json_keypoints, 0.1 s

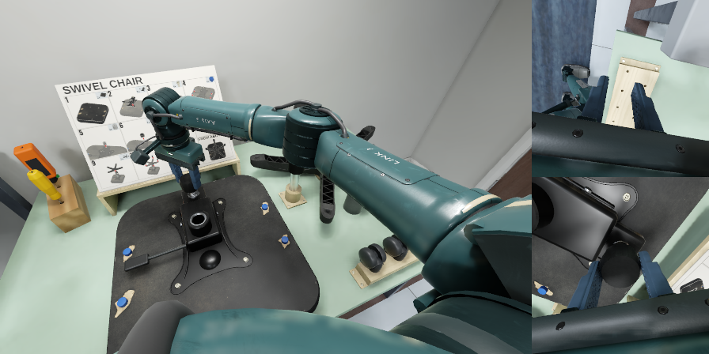R 570 -1 176, 0 1 -100, 73 68 0, 46. L 197 473 160, 0 0 -100, 100 0 0, 30. Base. Head -22 44. Camera 105 -31 590, 67 -28 -69, -38 -92 0
{"right": {"points": [570.4, -1.4, 296.2, 546.3, -23.2, 176.1, 594.7, 22.0, 176.4]}, "left": {"points": [196.9, 472.7, 280.3, 222.1, 472.8, 160.4, 172.3, 472.8, 160.2]}, "base": [0.0, 0.0, 0.000], "head": [-0.391, 0.763]}

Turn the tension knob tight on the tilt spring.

{"right": {"points": [572.9, -2.9, 296.3, 549.0, -18.5, 176.4, 596.2, 12.5, 176.2]}, "left": {"points": [197.2, 472.6, 280.2, 222.4, 472.7, 160.3, 172.6, 472.7, 160.2]}, "base": [-0.2, 0.1, 0.000], "head": [-0.389, 0.764]}
